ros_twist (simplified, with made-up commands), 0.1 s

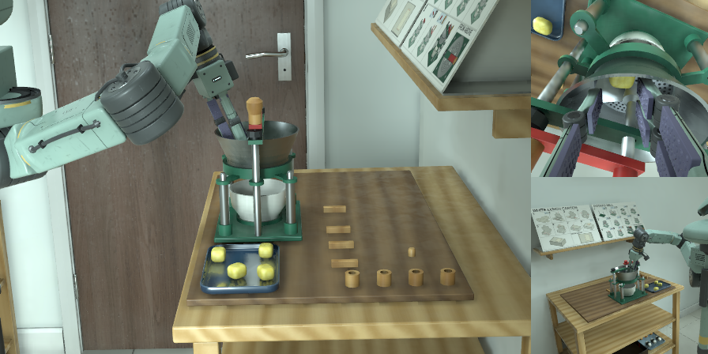R 618 148 201, 37 1 -93, -31 94 -11, 35. Base. Camera 687 -1422 589, -1 96 -29, 100 0 -3

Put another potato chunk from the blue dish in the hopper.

twist: {linear: {x: -0.048, y: -0.035, z: 0.158}, angular: {x: 0.00, y: 0.00, z: 0.00}}
gripper: {position: 0.042}
cmd_vel: {linear: {x: 0.000, y: 0.000}, angular: {z: 0.00}}
